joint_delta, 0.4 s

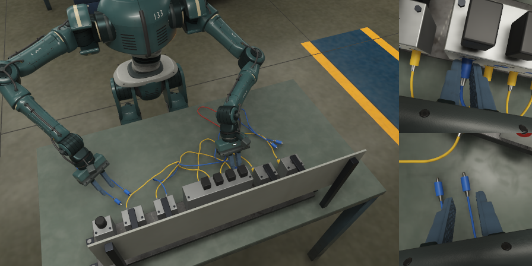R joints 94 58 -123 95 87 -30 5, 533 -283 70, 41 28 -87, 56 -83 0, 28. L joints 67 30 -74 78 48 -71 49, 632 177 106, 48 3 -88, 2 -100 -2, 13. Torso joints 484. Base. Camera 1151 -148 1056, -59 21 -78, 34 94 0

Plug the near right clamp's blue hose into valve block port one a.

R501502500502498500502500 L492516502537482501521487 B500500500
